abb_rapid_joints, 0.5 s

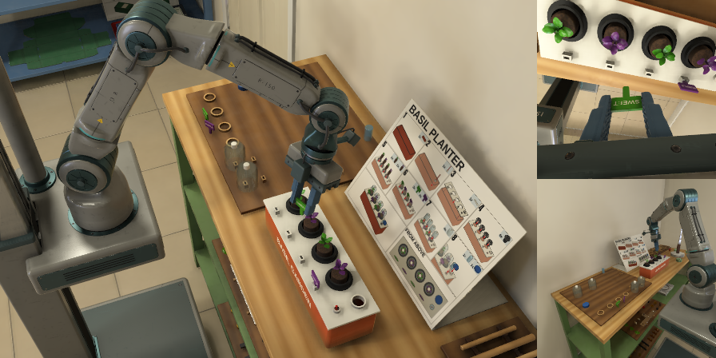R joints 22 24 -11 93 -7 73 -48, 455 -274 215, -24 -8 -97, 33 -94 0, 33. Torso joints 524. Base. Camera 113 -1039 1174, 23 65 -73, 94 -35 -1
MoveAbsJ [21.6,24.1,-10.6,93.3,-7.5,72.7,-48.2], vmax, fine, tool0;
g_MoveTo 33.1;
Set_torso [524.0];
Set_base [0.0,0.0,0.0];

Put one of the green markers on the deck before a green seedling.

MoveAbsJ [26.1,31.3,-14.4,92.4,-2.6,68.9,-39.3], vmax, fine, tool0;
g_MoveTo 28.2;
Set_base [0.1,0.0,0.0];
